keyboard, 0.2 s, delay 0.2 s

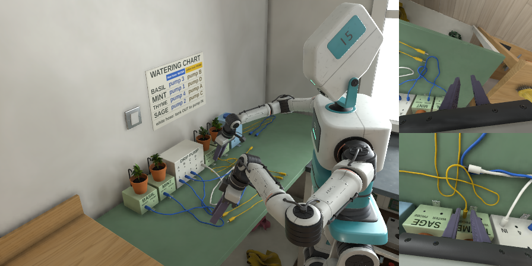R 42 914 1555, -32 91 25, -62 0 -78, 28. L 8 800 939, -46 88 8, -19 -1 -98, 31. Base. Camera 955, -3 44 90, 100 6 0

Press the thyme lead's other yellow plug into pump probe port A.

R> d4 r7 s3
